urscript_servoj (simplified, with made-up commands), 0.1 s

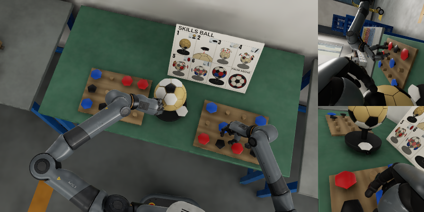R joints 10 52 -13 114 82 -73 -2, 490 -209 858, -31 27 -91, 76 65 -7, 17, tips 16 23 124, 26 70 125, 6 44 75, -13 40 67. L joints 58 85 -52 118 131 -41 -90, 555 134 1026, 54 -32 -78, 34 93 -14, 12, tips 16 -28 123, 25 -66 124, 6 -45 64, -14 -43 56. Torso joints 628. Base. Camera 103 66 2334, 32 4 -95, 13 -99 0
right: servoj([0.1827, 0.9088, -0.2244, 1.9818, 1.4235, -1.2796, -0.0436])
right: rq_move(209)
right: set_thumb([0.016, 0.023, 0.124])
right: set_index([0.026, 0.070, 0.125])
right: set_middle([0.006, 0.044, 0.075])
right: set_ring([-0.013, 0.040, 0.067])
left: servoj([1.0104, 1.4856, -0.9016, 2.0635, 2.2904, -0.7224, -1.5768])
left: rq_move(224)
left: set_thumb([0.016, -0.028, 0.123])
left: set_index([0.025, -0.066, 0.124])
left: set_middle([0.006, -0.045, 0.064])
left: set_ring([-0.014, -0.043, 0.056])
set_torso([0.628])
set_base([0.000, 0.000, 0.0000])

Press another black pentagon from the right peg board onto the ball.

right: servoj([0.1787, 0.9039, -0.2332, 1.9790, 1.4195, -1.2751, -0.0551])
right: set_thumb([0.016, 0.024, 0.123])
right: set_index([0.025, 0.070, 0.125])
left: servoj([1.0085, 1.4672, -0.9066, 2.0524, 2.2771, -0.7323, -1.5932])
left: rq_move(255)
left: set_thumb([0.018, -0.034, 0.122])
left: set_index([0.025, -0.060, 0.123])
left: set_ring([-0.013, -0.042, 0.056])
